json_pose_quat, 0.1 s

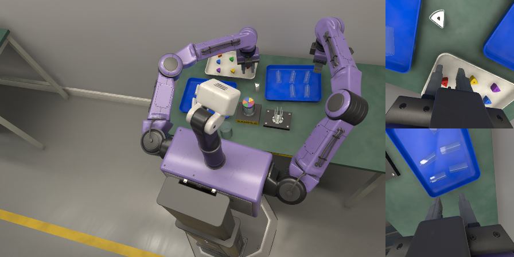R 610 -223 151, 0 0 -100, 100 -2 0, 34. L 589 69 54, -1 0 -100, -39 92 1, 30. Base. Camera -252 -227 1257, 35 31 -88, 37 -91 -17
{"right": {"position": [0.610, -0.223, 0.151], "rotation": [0.001, -0.713, -0.701, 0.000], "gripper": 0.034}, "left": {"position": [0.589, 0.069, 0.054], "rotation": [0.002, 0.201, -0.980, -0.003], "gripper": 0.030}, "base": [0.000, 0.000, 0.000]}

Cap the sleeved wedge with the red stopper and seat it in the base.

{"right": {"position": [0.610, -0.223, 0.152], "rotation": [0.000, -0.713, -0.701, 0.000]}, "left": {"position": [0.590, 0.069, 0.055], "rotation": [0.002, 0.203, -0.979, -0.002]}}
